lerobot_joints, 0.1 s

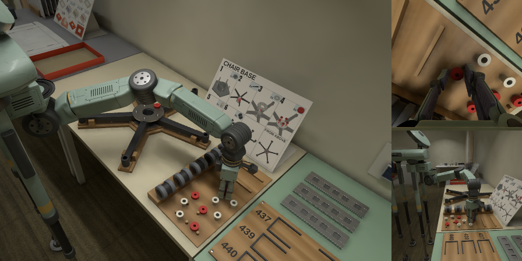R joints 27 106 103 62 70 86 -31, 576 -547 28, 0 0 -100, -83 -56 0, 36. Torso joints 531. Base. Camera 40 -884 828, 55 51 -66, 71 -70 6
{"j1.pos": 27.0, "j2.pos": 105.5, "j3.pos": 103.4, "j4.pos": 62.2, "j5.pos": 70.0, "j6.pos": 85.7, "j7.pos": -30.7, "grip.pos": 30, "t1.pos": 530.9, "forward.pos": 0.0, "left.pos": 0.0, "turn_left.pos": 0.0}

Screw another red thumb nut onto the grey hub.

{"j1.pos": 27.0, "j2.pos": 105.6, "j3.pos": 103.4, "j4.pos": 62.2, "j5.pos": 70.0, "j6.pos": 85.7, "j7.pos": -30.7, "grip.pos": 21, "t1.pos": 530.9, "forward.pos": 0.0, "left.pos": 0.0, "turn_left.pos": 0.0}
